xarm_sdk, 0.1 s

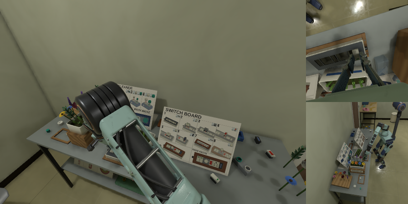R 548 294 847, 25 -11 -96, 45 89 1, 21. Base. Camera 7 123 1536, 81 -11 -57, -14 -99 0
arm.set_servo_cartesian([547.7, 293.6, 847.3, 179.1, 16.0, 152.7])
arm.set_gripper_position(127)
base.move(0.0, 0.0, 0.0)

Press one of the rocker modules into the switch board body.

arm.set_servo_cartesian([547.7, 293.6, 836.3, 179.1, 15.9, 152.7])
arm.set_gripper_position(0)
base.move(-0.1, 0.0, 0.0)
